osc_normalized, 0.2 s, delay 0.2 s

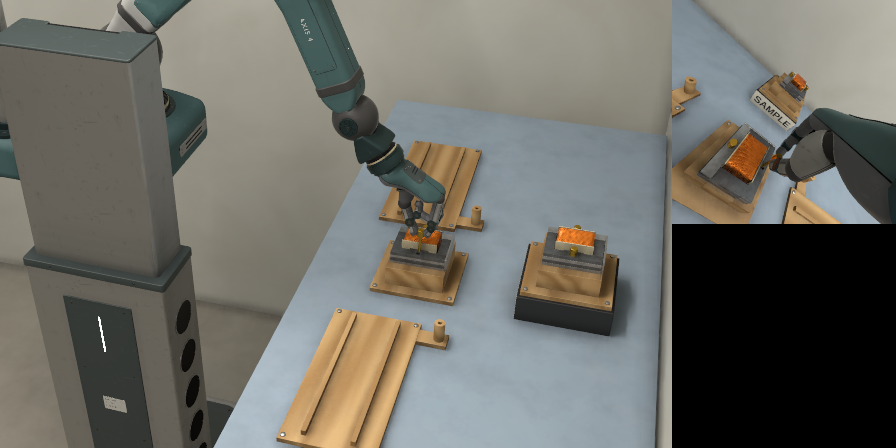R 61 -519 120, 1 0 -100, -4 -100 0, 0, tips 16 37 124, 16 58 125, 7 45 62. Base. Camera -1288 -791 1082, 78 25 -57, 30 -95 0

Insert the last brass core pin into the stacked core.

[-0.002, 0.000, -0.011, 0.000, 0.000, 0.000, 1.00, 0.000, 0.000, 0.000, 0.000, 0.000, 0.000, 0.000, 0.000, 0.000, 0.000, 0.000, 0.000]
